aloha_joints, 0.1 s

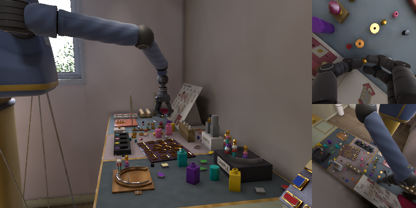R joints 85 -5 -110 61 -70 4 32, 836 201 44, 1 0 -100, -59 81 -1, 2, tips 0 -14 158, 15 13 160, -15 7 158. Torso joints 803. Camera 385 -1392 393, 24 96 -15, 97 -24 -1
[1.484, -0.094, -1.927, 1.061, -1.223, 0.075, 0.554, 0.01, 0.000, -0.014, 0.158, 0.015, 0.013, 0.160, -0.015, 0.007, 0.158, 0.803]

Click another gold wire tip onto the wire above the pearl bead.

[1.520, -0.001, -1.916, 1.225, -1.228, 0.052, 0.597, 0.00, 0.000, -0.010, 0.156, 0.015, 0.008, 0.158, -0.015, 0.007, 0.158, 0.805]
